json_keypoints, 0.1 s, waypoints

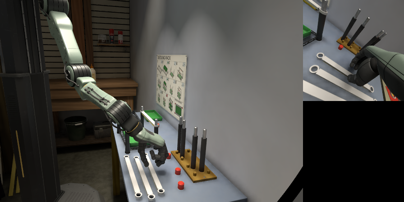R 620 -300 50, 3 1 -100, 94 34 3, 27, tips 19 33 149, 31 80 150, 8 79 150, -13 48 80. Base. Camera 684 -1015 476, -10 97 -23, 99 10 2
{"arm": {"points": [617.2, -301.7, 169.5, 598.1, -308.1, 48.8, 642.7, -292.2, 50.3], "thumb": [19.2, 33.0, 148.7], "index": [30.5, 79.5, 149.6], "middle": [8.5, 79.4, 149.7], "ring": [-13.4, 48.3, 79.7]}, "base": [0.0, 0.0, 0.000]}

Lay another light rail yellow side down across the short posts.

{"arm": {"points": [620.7, -301.8, 146.8, 601.8, -308.0, 26.1, 646.3, -292.1, 27.6], "thumb": [19.3, 33.0, 148.6], "index": [30.5, 78.9, 149.6], "middle": [8.0, 78.7, 149.7], "ring": [-13.4, 48.1, 78.1]}, "base": [0.1, 0.0, 0.000]}
